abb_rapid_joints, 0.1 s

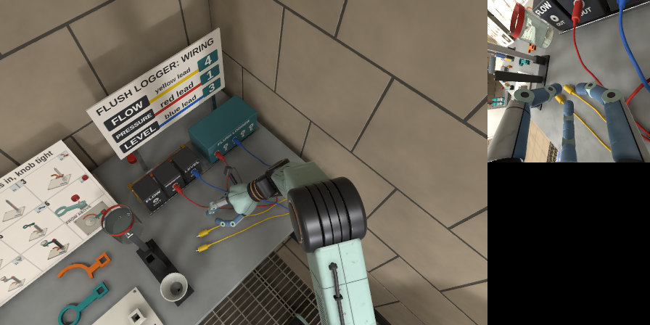R joints 33 39 105 71 61 34, 495 -107 72, 42 66 -63, -33 -53 -78, 26, tips 0 -21 147, 18 10 146, -18 10 146. Torso joints 280. Base. Camera 200 61 995, 34 -33 -88, -72 -70 -1
MoveAbsJ [33.2,39.0,105.2,70.8,60.6,33.9], vmax, fine, tool0;
g_MoveTo 26.0;
Set_thumb [0.0,-20.9,146.7];
Set_index [18.5,10.3,146.4];
Set_middle [-18.3,10.3,146.4];
Set_torso [280.0];
Set_base [0.0,0.0,0.0];

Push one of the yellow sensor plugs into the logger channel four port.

MoveAbsJ [31.8,41.9,100.5,63.0,64.2,33.9], vmax, fine, tool0;
g_MoveTo 26.3;
Set_thumb [0.0,-21.0,146.3];
Set_index [18.5,10.4,146.4];
Set_middle [-18.4,10.5,146.5];
Set_base [0.2,0.0,0.0];
